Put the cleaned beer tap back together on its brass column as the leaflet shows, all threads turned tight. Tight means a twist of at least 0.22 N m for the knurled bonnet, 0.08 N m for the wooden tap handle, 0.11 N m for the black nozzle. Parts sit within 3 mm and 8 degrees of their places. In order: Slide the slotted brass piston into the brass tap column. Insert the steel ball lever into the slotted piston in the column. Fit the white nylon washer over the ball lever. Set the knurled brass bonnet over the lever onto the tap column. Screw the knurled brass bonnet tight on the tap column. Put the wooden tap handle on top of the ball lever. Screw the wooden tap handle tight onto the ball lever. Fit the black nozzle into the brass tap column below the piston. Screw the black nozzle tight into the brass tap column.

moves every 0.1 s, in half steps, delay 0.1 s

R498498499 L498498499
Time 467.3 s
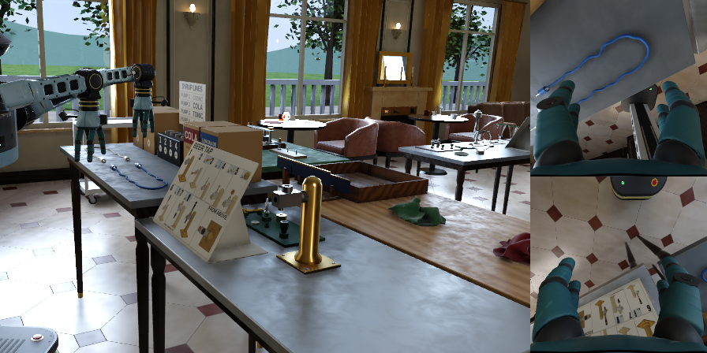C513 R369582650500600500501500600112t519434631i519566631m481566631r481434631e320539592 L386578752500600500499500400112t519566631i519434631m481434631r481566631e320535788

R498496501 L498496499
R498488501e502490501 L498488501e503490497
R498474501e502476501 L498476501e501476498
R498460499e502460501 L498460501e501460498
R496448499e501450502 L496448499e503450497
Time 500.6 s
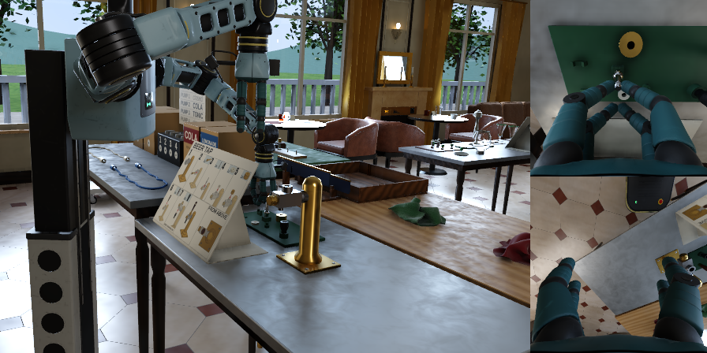C513 R493536512500600500497500600112t519434631i519566631m481566631r481434631e440505462 L501620673499600500552501415003t519509631i519489632m481493630r481506631e445523705

Li500511496
Lt500493498m500507497r500493497
hold
hold
L498478501
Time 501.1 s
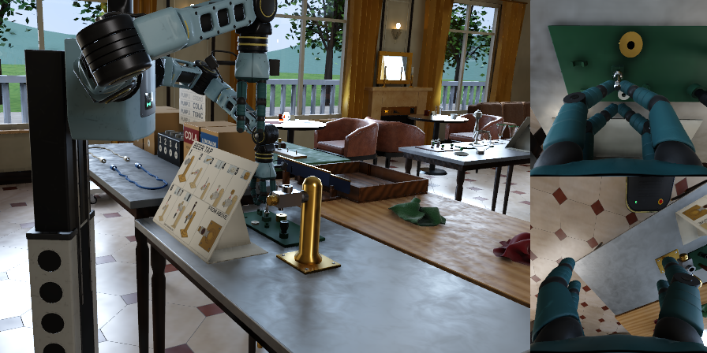C513 R493536512500600500497500600112t519434631i519566631m481566631r481434631e440505462 L501620673499600500552501414003t519508631i519489632m481493630r481505630e445523705

L499456496
L502438485
L507430465
L512422439
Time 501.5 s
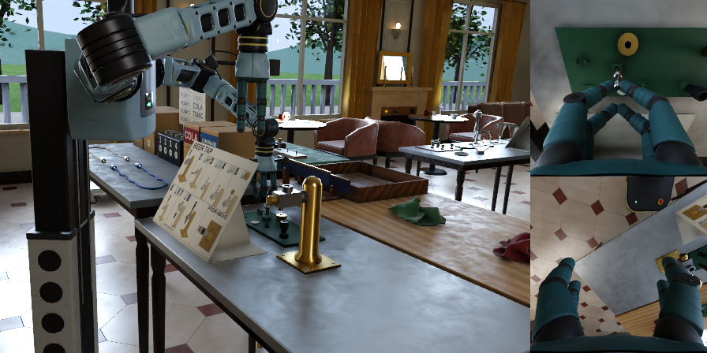C513 R493536512500600500497500600112t519434631i519566631m481566631r481434631e440505462 L501612671500600500552500414003t519508632i519489632m481493630r481505630e443521706

L519412416500500500500e537472482
L522404399e548470472
L524402388e558468463
L522404382e566466453
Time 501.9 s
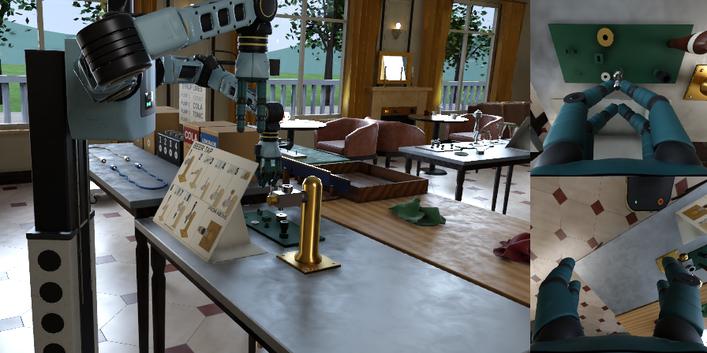C513 R493536512500600500497500600112t519434631i519566631m481566631r481434631e440504462 L505597656500600500552500414002t519508632i519489632m481493630r481505630e450516702

L521408378
L520412374
L517418371
L516422367
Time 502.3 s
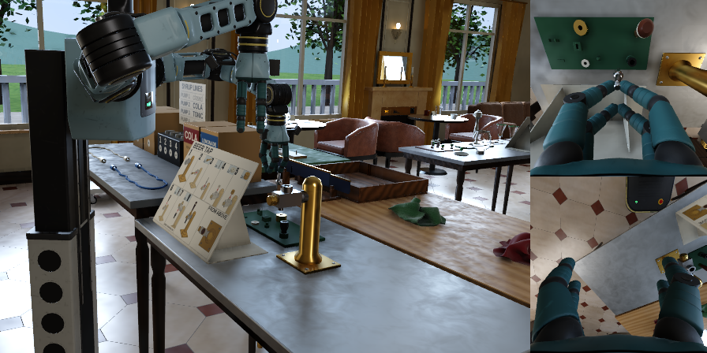C513 R493536512500600500497500600112t519434631i519566631m481566631r481434631e440505462 L509583636500600501552501415002t519508632i519489632m481493630r481505630e461511693

L513426366
L510432363
L508438359e557468396
L501446357
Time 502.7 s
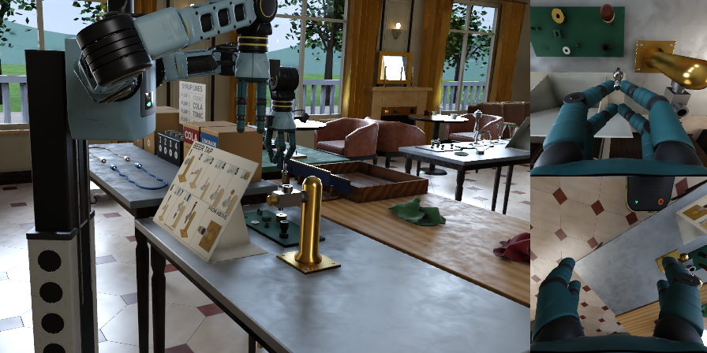C513 R493536512500600500497500600112t519434631i519566631m481566631r481434631e439505462 L512571613499600501552501414002t519508632i519489632m481493630r481505630e472506678

L494456355
L489466360
L485476369
L485484398
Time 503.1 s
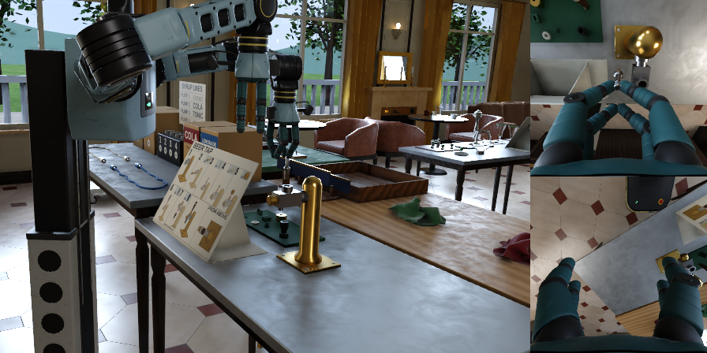C513 R493536512500600500497500600112t519434631i519566631m481566631r481434631e440505462 L512565590499600501552501415002t519508632i519489632m481493630r481505630e479503658

L487490429
L491494461
L495496481
hold
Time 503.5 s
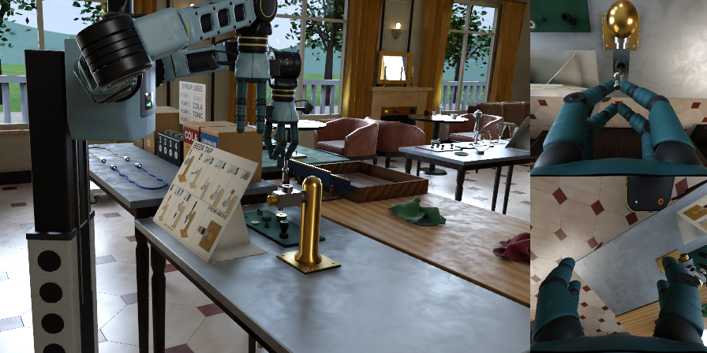C513 R493536512500600500497500600112t519434631i519566631m481566631r481434631e440505462 L510564580499600501552501414002t519508632i519489632m481493630r481505630e480503650

L498498499498502499500
hold
hold
hold
